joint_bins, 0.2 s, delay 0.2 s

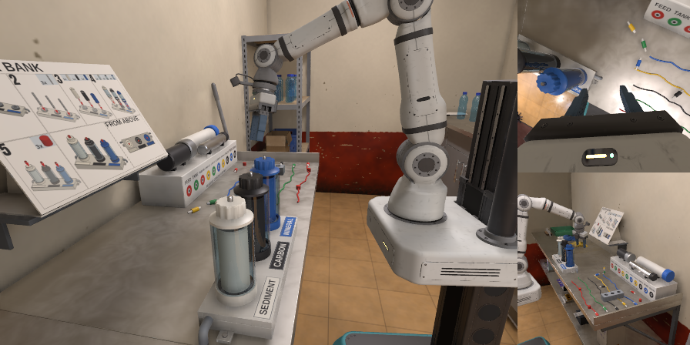R joints 11 5 108 17 60 140, 520 -31 250, 17 22 -96, 37 -92 -14, 59. Torso joints 495. Base. Camera 431 832 413, 9 -95 -30, -100 -9 -3

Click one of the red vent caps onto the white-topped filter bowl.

149 138 128 146 117 111 134 128 128 128 128
